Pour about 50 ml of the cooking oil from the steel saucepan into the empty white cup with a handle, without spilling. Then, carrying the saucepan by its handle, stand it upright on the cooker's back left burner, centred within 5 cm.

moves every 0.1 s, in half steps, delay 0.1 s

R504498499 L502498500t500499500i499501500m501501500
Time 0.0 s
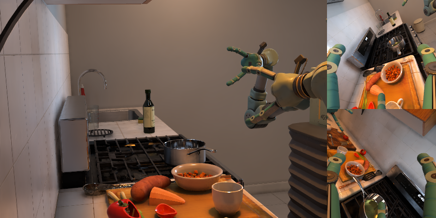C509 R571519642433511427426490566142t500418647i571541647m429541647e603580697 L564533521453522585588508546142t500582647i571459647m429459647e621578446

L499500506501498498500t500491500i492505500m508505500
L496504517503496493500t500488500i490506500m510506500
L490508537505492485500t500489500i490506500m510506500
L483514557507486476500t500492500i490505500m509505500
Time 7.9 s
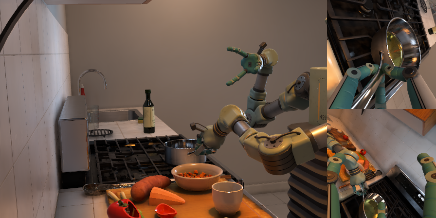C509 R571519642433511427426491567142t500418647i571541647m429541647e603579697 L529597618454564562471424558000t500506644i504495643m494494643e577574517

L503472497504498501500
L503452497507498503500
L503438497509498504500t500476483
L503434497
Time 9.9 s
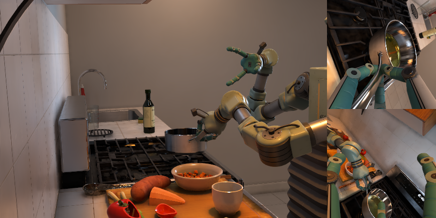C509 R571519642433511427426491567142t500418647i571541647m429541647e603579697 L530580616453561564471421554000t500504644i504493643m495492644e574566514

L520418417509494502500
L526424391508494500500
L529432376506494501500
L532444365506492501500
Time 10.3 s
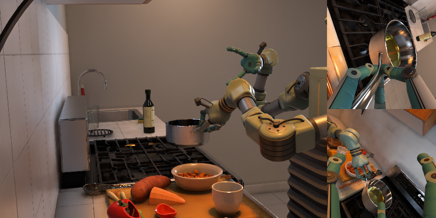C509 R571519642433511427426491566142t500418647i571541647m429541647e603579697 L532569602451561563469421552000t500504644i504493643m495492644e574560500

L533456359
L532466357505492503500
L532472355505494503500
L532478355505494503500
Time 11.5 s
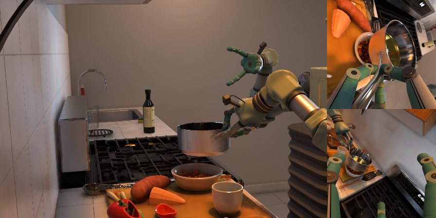C509 R571519642433511427426491566142t500418647i571541647m429541647e603580697 L545562534446562557463421550000t500504644i504493643m495492644e608556446

L526472354493496504500
L526468356489496505500
L524466357487498505500
L524464359485498506500
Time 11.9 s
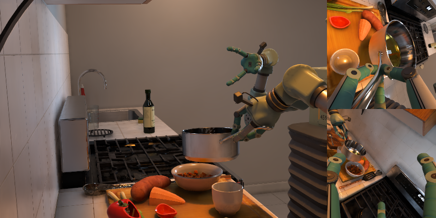C509 R571519642433511427426491566142t500418647i571541647m429541647e603580697 L548558511445566551463425555000t500504643i504493643m495492644e624551435

L524462359484498504500
L524460359482498504500
L524458359479498505500
L525458361475498506500
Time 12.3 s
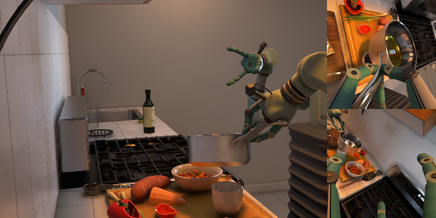C509 R571518642433511427426490566142t500418647i571541647m429541647e603580697 L551553488444571543463432564000t500504644i504493643m495492644e637544430

L524460365470498505500
L523470380468500503500
L520482403466500504500
L515492443464500504500
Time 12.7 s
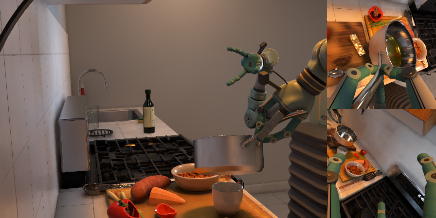C509 R572518642433512427426490566142t500418647i571541647m429541647e603580697 L554550468443577529463445575000t500504644i504493643m494492644e644539428

L510494483462500505500
L508492515460500505500
L506488534461500507500
L506484542463500507500
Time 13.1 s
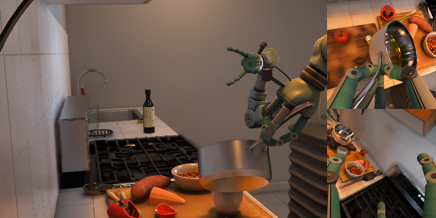C509 R571518642433512427426490567142t500418647i571541647m429541647e603580697 L555550467442581508464466587000t500505644i504493643m494492644e642536428

L506482544464498506500
L505482540470498505500t500477482
L506484534475500506500
L504484528481500505500
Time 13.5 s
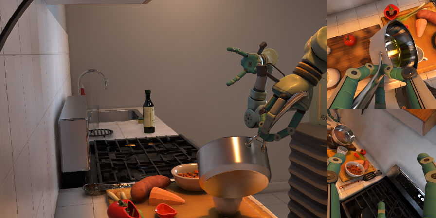C509 R571519642433512427426490567142t500418647i571541647m429541647e603580697 L555549472441581495464480591000t500505644i504493643m494493644e635531430

L505486521485500506500
hold
L506490507495500505500
L505490503
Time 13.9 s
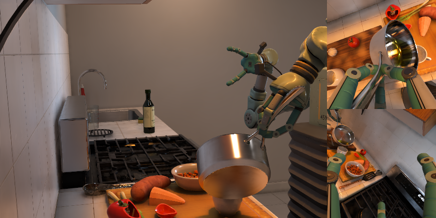C509 R571519642433512427426490566142t500418647i571541647m429541647e603580697 L555548474441580489464486592000t500505644i504494643m494493644e631529431

L504490501499500504500
hold
L504492501
hold
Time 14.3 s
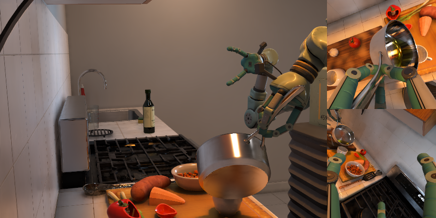C509 R571518642433512427426490566142t500418647i571541647m429541647e603580697 L555548474441580488464487593000t500505644i504494643m494493644e631529432

hold
L504492501501500504500
hold
hold
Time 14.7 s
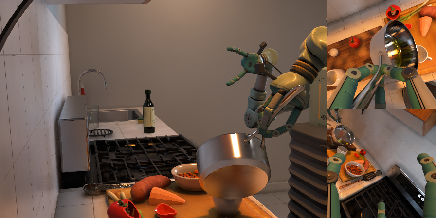C509 R571518642433512427426490566142t500418647i571541647m429541647e603580697 L555548474441580488464487593000t500505644i503494643m494493644e631529432

hold
hold
hold
hold
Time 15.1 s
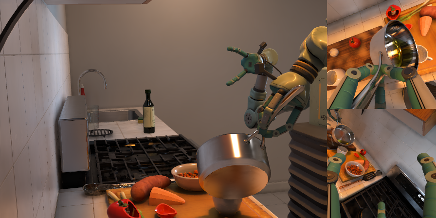C509 R571518642433512427426490566142t500418647i571541647m429541647e603580697 L555548474441580488464487593000t500505644i503493643m494493644e631529432

hold
hold
L504492507497500505500
L505490513493500504500
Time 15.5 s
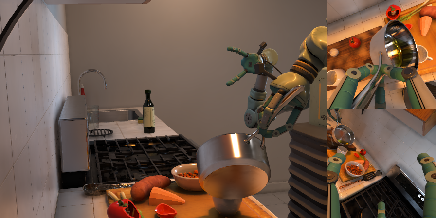C509 R571518642433512427426490566142t500418647i571541647m429541647e603580697 L555548474441579488464488593000t500505644i503493643m494493644e631528432

L505488523486500503500
L505486532482498502500
L504486536478498503500
L505484538476498504500
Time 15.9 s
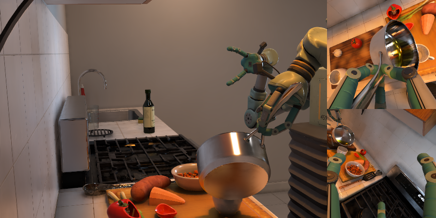C509 R571518642433512427426490567142t500418647i571541647m429541647e603580697 L555547478441578480464496593000t500505644i504494643m494493644e626524434

L505486532479500505500
L506486525484500504500t500476482
L506488517489500505500e482470519
L505490511491500504500e489470515
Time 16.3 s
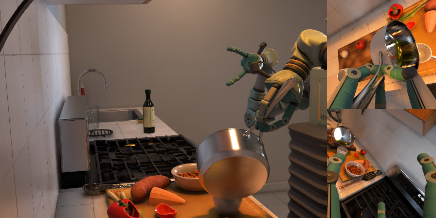C509 R571519642433511427426491567142t500418647i571541647m429541647e603580697 L556546482441576472464506593000t500505644i504494643m494493644e621519438

L504490509493500504500e493474512
Le494476510
L504490507497500503500e496482509
L504492507497500503500e498478509
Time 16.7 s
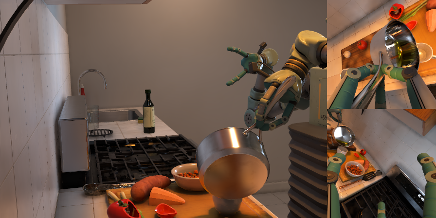C509 R571519642433512427426491567142t500418647i571541647m429541647e604580697 L556546483441575469464509593000t500505644i504494643m494494644e620515439

L504490507495500505500
hold
L505492505495500505500
L505492505
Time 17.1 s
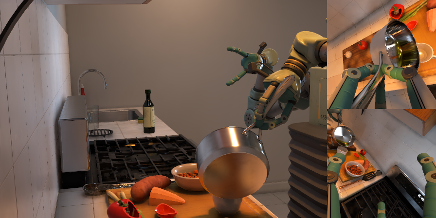C509 R571519642433511427426491567142t500418647i571541647m429541647e604580697 L556545484441574468463511592000t500505644i504494643m494494644e619512440

L506492507495500503500
Le494484510
L506492507495498503500e494480512
L504492507e496478511
